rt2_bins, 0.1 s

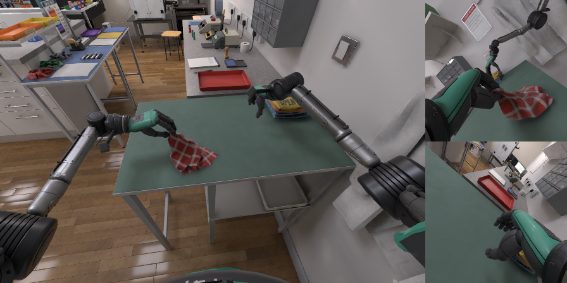R 647 -266 1005, 17 1 -99, 98 8 17, 59, tips 15 10 124, 21 84 125, 4 84 125, -13 84 121, -28 87 109. L 542 71 1001, 6 -67 -74, -6 74 -67, 0, tips 16 -47 121, 22 -57 125, 4 -54 125, -13 -51 122, -27 -52 109. Base. Head -8 45. Camera 92 -11 1423, 68 -10 -73, -14 -99 0

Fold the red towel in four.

0 128 128 128 128 128 128 96 128 128 128 128 128 128 128 128 128 128 128 128 128 128 128 129 136 124 128 128 128 255 128 128 128 128 128 128 128 128 128 128 128 128 128 128 128 128 128 128 128 128
